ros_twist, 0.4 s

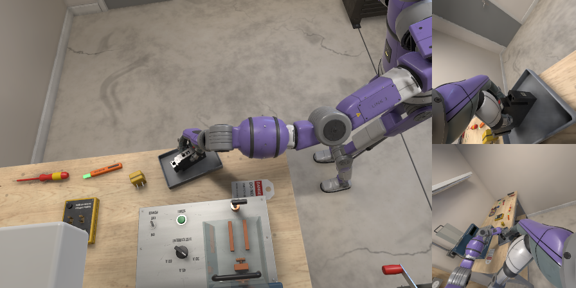R 368 -82 408, -11 88 -46, 98 2 -19, 96, tips 15 -12 123, 21 106 124, 4 106 125, -13 107 122. L 735 251 68, 47 24 -85, -39 92 4, 19, tips 16 -27 125, 21 -62 126, 5 -60 125, -12 -58 121. Camera 577 710 978, 7 -47 -88, -99 7 -11

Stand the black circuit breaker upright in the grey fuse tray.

right_twist: {linear: {x: 0.000, y: 0.000, z: 0.000}, angular: {x: 0.00, y: 0.00, z: 0.00}}
right_gripper: {position: 0.096}
right_thumb: {thumb_x: 0.000, thumb_y: 0.000, thumb_z: 0.000}
right_index: {index_x: 0.000, index_y: 0.000, index_z: 0.000}
right_middle: {middle_x: 0.000, middle_y: 0.000, middle_z: 0.000}
right_ring: {ring_x: 0.000, ring_y: 0.000, ring_z: 0.000}
left_twist: {linear: {x: 0.000, y: -0.001, z: -0.006}, angular: {x: 0.00, y: 0.00, z: 0.00}}
left_gripper: {position: 0.005}
left_thumb: {thumb_x: -0.001, thumb_y: 0.076, thumb_z: 0.029}
left_index: {index_x: 0.003, index_y: -0.042, index_z: 0.016}
left_middle: {middle_x: -0.001, middle_y: -0.025, middle_z: 0.011}
left_ring: {ring_x: -0.001, ring_y: -0.013, ring_z: 0.005}
